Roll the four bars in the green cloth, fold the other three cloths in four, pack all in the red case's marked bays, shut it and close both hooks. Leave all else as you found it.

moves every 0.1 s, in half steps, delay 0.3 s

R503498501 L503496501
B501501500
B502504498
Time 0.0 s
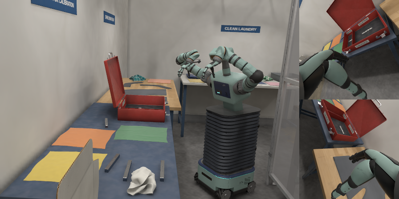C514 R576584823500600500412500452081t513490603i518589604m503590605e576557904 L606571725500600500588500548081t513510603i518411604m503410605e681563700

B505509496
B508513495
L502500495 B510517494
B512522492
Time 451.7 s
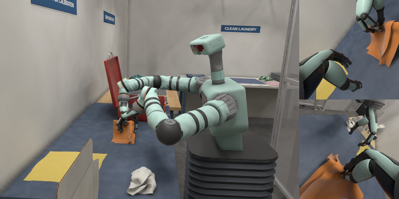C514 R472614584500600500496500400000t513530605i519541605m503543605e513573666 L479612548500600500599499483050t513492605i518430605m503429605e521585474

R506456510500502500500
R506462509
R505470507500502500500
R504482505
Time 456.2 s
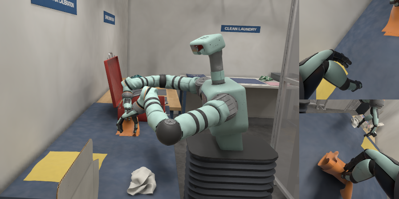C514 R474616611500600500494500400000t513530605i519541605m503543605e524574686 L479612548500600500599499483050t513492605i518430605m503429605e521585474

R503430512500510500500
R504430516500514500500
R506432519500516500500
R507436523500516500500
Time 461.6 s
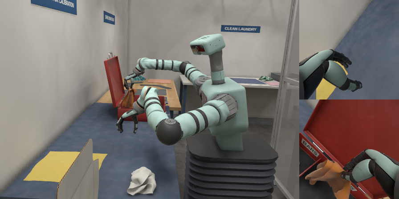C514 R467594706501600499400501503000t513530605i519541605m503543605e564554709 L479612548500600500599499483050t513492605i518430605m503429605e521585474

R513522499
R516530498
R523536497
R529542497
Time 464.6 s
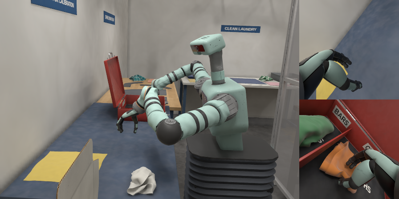C514 R493629706500600500400500503040t512513604i518566605m503565605e582553712 L479612548500600500599499483050t513492605i518430605m503429605e521585474

hold
R504488499
R506478498t500499500i500501500m500501500
R506472498
R506468500
R508464499
R507462497
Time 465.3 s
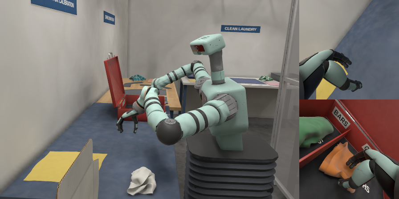C514 R493627706500600500400500503040t512513604i518566605m503566605e583552712 L479612548501600500599499483050t513492605i518430605m503429605e521585474

R509458496
R513454495
R516448491500498500500
R517444489500496500500e525496497
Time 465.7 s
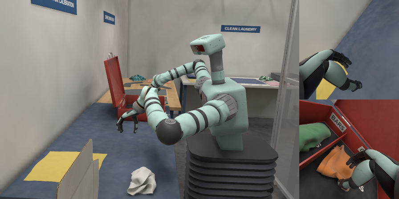C514 R494620707500600500400500503042t512512604i518566605m503566605e586550711 L479612548500600500599499483050t513492605i518430605m503429605e521585474

R519446488500494500500
R519448488500494500500
R517454489
R514462492500498500500
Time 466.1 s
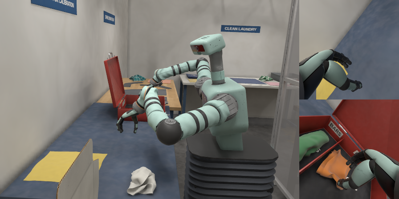C514 R497610705500600500400500501042t512512604i518566605m503566605e592548710 L479612548501600500599499483050t513492605i518430605m503429605e521585474

R507478495
R503492497
hold
hold
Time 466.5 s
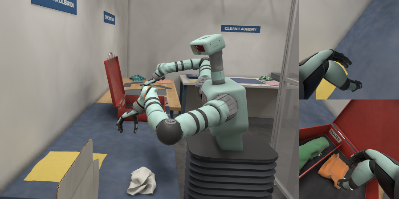C514 R500601703500600500400500498042t512512604i518566605m503566605e596546709 L479612548500600500599499483050t513492605i518430605m503429605e521585474

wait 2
B500506500
B500516500
B499527500
B499537500
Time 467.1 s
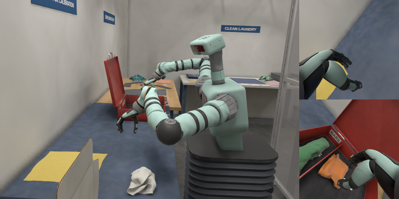C514 R500600703500600500400500498042t512512604i518566605m503566605e597546708 L479612548500600500599499483050t513492605i518430605m503429605e521585474

B499547501
B499555501
B499560500
B499563500
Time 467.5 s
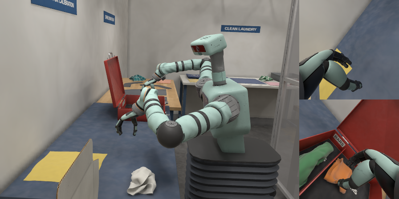C514 R500600693500600500400500498042t512512604i518566605m503566605e596546698 L479612538501600499599499483050t513492605i518430605m503429605e521585462

B499565501
B499565501
B499563500
B499559500
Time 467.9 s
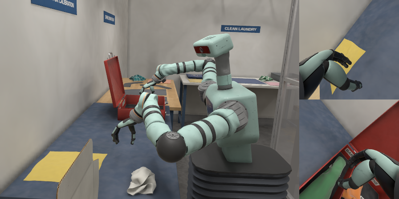C514 R499600666500600500400500498042t512512604i518566605m503566605e595546672 L478612511500600500599499483050t513492605i518430605m503429605e520585437

B499552501
B499544501
B499535500
B499524500
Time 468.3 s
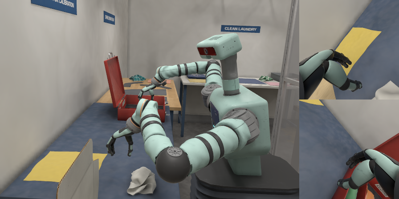C514 R498600638500600500400500498042t512512604i518566605m503566605e594546644 L477612483500600500599500483050t513492605i518430605m503429605e520585409

R503500507 B500512500
hold
hold
hold
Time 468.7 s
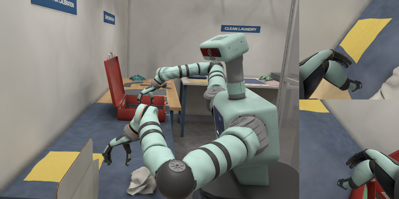C514 R498599621500600500400500498042t512512604i518566605m503566605e594546628 L477613467501600500599500484050t513492605i518430605m503429605e519585393

hold
hold
hold
hold
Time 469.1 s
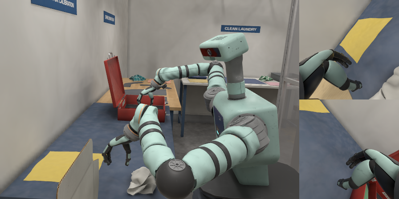C514 R498600622500600500400500498042t512512604i518566605m503566605e594546627 L477612467501600499599499484050t513492605i518430605m503429605e519585392

hold
R490498476 L494496500m500501500
R477498449t500501500 L487494499500498500500t500498500m500501500
R468498431500502500500 L480492497500496500500t500499500i500501500
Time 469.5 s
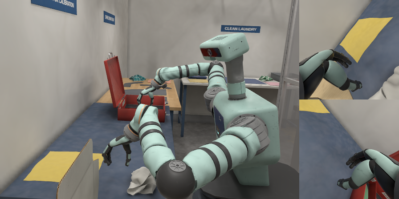C514 R498600621500600500400500498042t512512604i518566605m503566605e594546627 L477612467500600500599499484050t513492605i518430605m503429605e519585392

R462498421 L474492500t500498500i500502500m500502500
R458498411501502502500i500499500m500499500 L472490500501496502500t500496500i500503500
R456498406501502502500i499500500m500500501 L470488501501496502500t500498500m500502500
R453498405t501505500i500497500m500499500 L470490499501496502500t500497500i500502500
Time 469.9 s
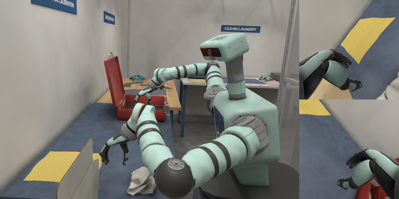C514 R493600613500600500400500498041t512513604i518566605m503566605e588547629 L474612467501600500599499485049t513491605i518430605m503430605e518585394

R452500403498502501500t500501500i500499500m500499500 L470490499501496502500t500493499i500505499m500503499
R452500407 L468490502501496502500t500499500i500501500m500501500
R454500413t500499500m500499500e403520474 L468492502501496502500t500495500i500504500m500503500
R455500419501502502500 L470494501500496500500t500503500i500499500m500501500
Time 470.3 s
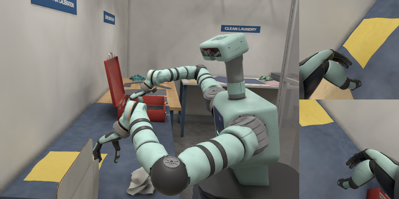C514 R483601593500600500400500500040t512514605i518565605m503566606e571553630 L467610467500600500599500488044t513488605i518433605m504432605e516585396

R455500425 L473494502t500502500m500501500
R455504425 L471494503501498502500
R452506424t500501500 L468492506501496502500t500501500i500500501
R451506425t500501500i500499500m500499500 L466494507
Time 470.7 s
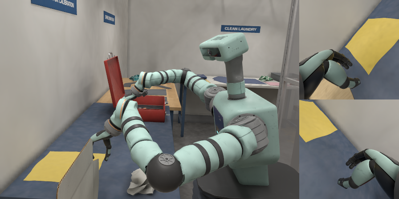C514 R472601574500600500400500501038t513514605i518565605m503565605e550558625 L459609468501600500600499491037t513484604i518436605m504434605e514585400

R449506428t501500500 L467494509501498502500i500500501
R450506429t500499500 L469494508501496502500t500499500i500501500m500501500
R451506431499502503500t500499500 L469494508m500500501
R452508435t499500500 L471494507501498502500t500495500i500504499m500501500
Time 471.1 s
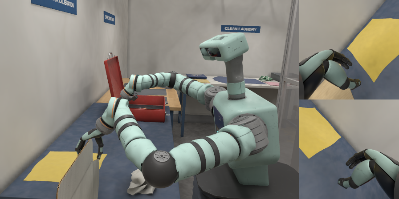C514 R461603557500600500400500502037t513515605i518565605m503565605e532561614 L452608469501600500600499493040t513487604i518435606m504434605e511585405

R457506440t500501500 L471494509499498503500t500499500i500501500
R461506445 L473494509498496501500
R464506452 L477494507t500501500m500501500
R468504459 L481496507501498502500
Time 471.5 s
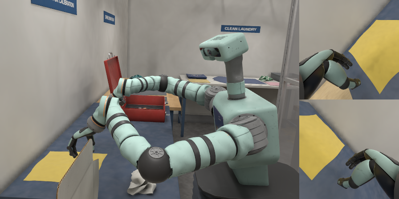C514 R449605542500600500400500503037t513514605i518564605m504564605e519564601 L444608471500600500600500495038t513486604i518436606m504435606e508584410

R475502465500500500500 L487496505
R488500481 L494496502
R499498496
hold
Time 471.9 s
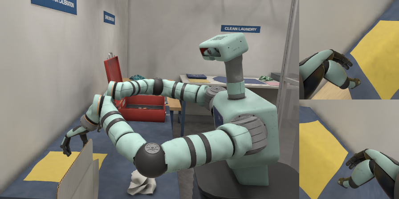C514 R441607531500600500400500503036t513515605i518564605m504564605e512566588 L438608473500600500600500497036t513485604i518436606m504436605e506584415

hold
L503496501
hold
hold
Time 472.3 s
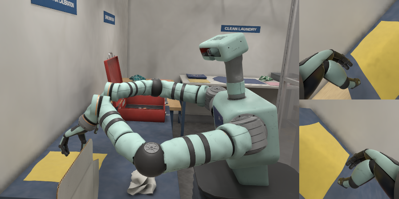C514 R439607528500600500400500503036t513515605i518564605m504564605e511566585 L437607473500600500600500497036t513485604i518436606m504436605e506584416

R503498501
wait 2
R493508503 L494508502
R484520502t500499500 L484520504
R476530505501500502500 L476528505
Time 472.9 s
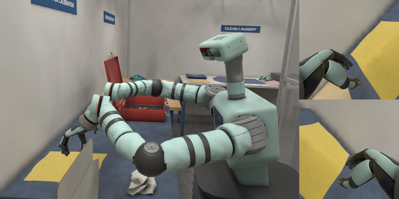C514 R439608528500600500400500503036t513515605i518564605m504564605e511567585 L437607473500600500600500497036t513485604i518436606m504436605e506584416

R472534505 L473534507t500501500m500499500
R469538504 L471538507
R469540504i500501500m500501500 L471540507i500499500
R472538505 L473540507
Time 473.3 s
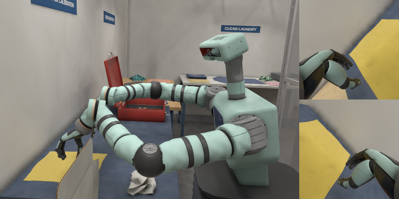C514 R434613529500600500400500503037t513515605i518564605m504564605e510570583 L433613474500600500600500497036t513485604i518436606m504436605e505585418

R474538506 L474538506
R482532503499500503500 L483532505
R488526503 L488528503
R494522502 L494522500
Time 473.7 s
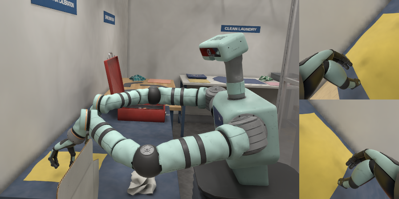C514 R427622530500600500400500503038t513514605i518565605m504565605e508575578 L426622476501600500600499497038t513486604i518435606m504435605e504589424

R500518500 L501518502
R502516499 L503516501501500502500
R502516499e497506488 L502514499
R502514499 L502512499
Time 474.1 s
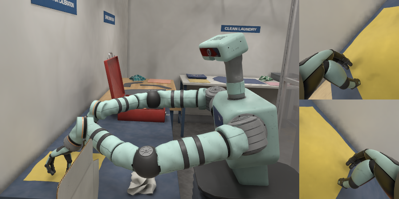C514 R424629531499600500400499503038t513514605i518565605m504565605e508580575 L423629476500600500600500497038t513486604i518435606m504435605e504591428

R503510501 L502510499
R503508501 L502508499
R503506501 L504506500
L504504500
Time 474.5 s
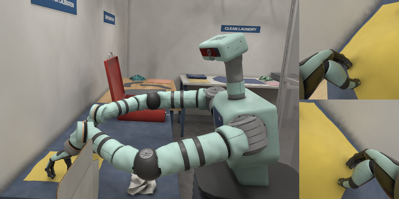C514 R423633530499600500400499503038t513514605i518565605m504565605e508581574 L423633476500600500600500497038t513486604i518435606m504435605e504593428

hold
hold
Rt500502500i500498500m500497500 Lt500498500i500504499m500503500
Rt500505500i500495500m500495500 Lt500495500i500506500m500505500
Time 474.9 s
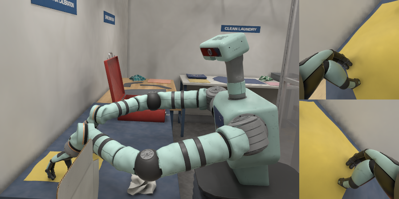C514 R424633530499600500400499503038t513515604i518565605m504565605e508582574 L423634476499600500600501497038t513485604i518435606m504435605e505594428

hold
Ri500495500m500495500 Li500505500m500505500
Rt500504500i500495500m500495500 Lt500496500i500506500m500505500
Rt500504500m500495500 Lt500496500i500506500m500505500
Rt500504500i500495500m500495500 Li500505500m500505500
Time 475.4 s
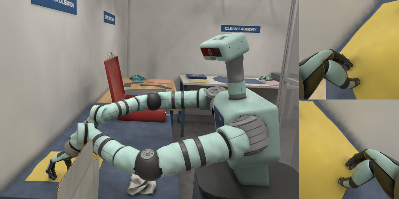C514 R424633530499600500400499503032t513517604i518561605m504561605e508582573 L423634476499600500600501497031t513483604i518439606m504439605e505594429

Rt500505500i500495500m500495500 Lt500496500i500506500m500505500
Rt500505500i500495500m500495500 Lt500496500i500506500m500505500
Rt500505500i500495500m500495500 Lt500495500i500506500m500505500
Rt500506500i500495500m500495500 Lt500495500i500506500m500505500
